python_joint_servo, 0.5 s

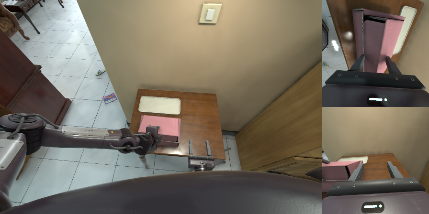R joints -39 8 -21 89 39 31 17, 338 -225 917, 98 -19 -11, -19 -98 1, 70. L joints 59 24 -118 95 -7 -45 23, 419 -26 889, 49 -32 -81, 81 -18 56, 63. Torso joints 924. Base. Camera 122 -9 1622, 54 -7 -84, -12 -99 0
right.servo_j([-0.685, 0.143, -0.370, 1.556, 0.684, 0.536, 0.304])
right.gripper.move(0.070)
left.servo_j([1.022, 0.421, -2.055, 1.656, -0.124, -0.780, 0.401])
left.gripper.move(0.063)
torso.move(0.924)
base.move(0.000, 0.000, 0.000)

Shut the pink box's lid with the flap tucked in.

right.servo_j([-0.686, 0.142, -0.370, 1.555, 0.686, 0.538, 0.303])
left.servo_j([0.977, 0.410, -1.845, 1.585, -0.561, -0.634, 0.588])
left.gripper.move(0.066)
